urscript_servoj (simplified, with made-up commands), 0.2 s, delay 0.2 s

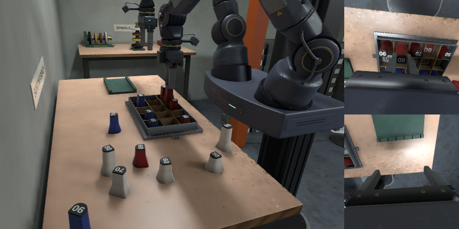R joints 8 6 -20 111 -19 56 -17, 341 -401 182, 0 0 -100, -1 -100 0, 110. L joints -29 52 24 101 -41 54 -101, 339 -97 99, 0 1 -100, 0 100 1, 23. Torso joints 436. Base. Camera 643 700 364, -34 -85 -41, -93 35 5
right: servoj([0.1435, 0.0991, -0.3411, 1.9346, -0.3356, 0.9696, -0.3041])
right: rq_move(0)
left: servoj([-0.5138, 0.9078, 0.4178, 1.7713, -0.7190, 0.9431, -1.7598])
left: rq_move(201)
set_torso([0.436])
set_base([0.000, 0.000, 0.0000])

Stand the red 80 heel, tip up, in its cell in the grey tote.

left: servoj([-0.5209, 0.9602, 0.3811, 1.7796, -0.7632, 0.8803, -1.7303])
left: rq_move(255)
set_base([0.000, 0.000, -0.0001])
